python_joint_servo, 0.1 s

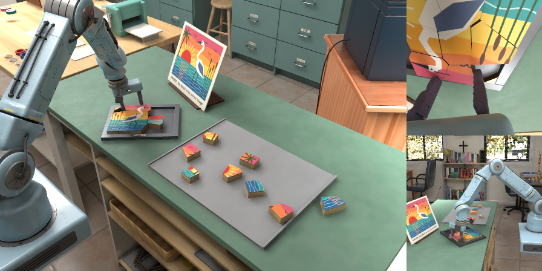R joints -16 45 15 98 -37 43 -30, 557 233 36, 8 -4 -100, -91 40 -9, 57. Torso joints 463. Base. Camera -91 -781 754, 58 56 -59, 69 -73 -1
arm.servo_j([-0.284, 0.784, 0.267, 1.717, -0.641, 0.756, -0.530])
arm.gripper.move(0.057)
torso.move(0.463)
base.move(0.000, 0.000, 0.000)

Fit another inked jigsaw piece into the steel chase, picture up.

arm.servo_j([-0.283, 0.772, 0.272, 1.716, -0.639, 0.771, -0.538])
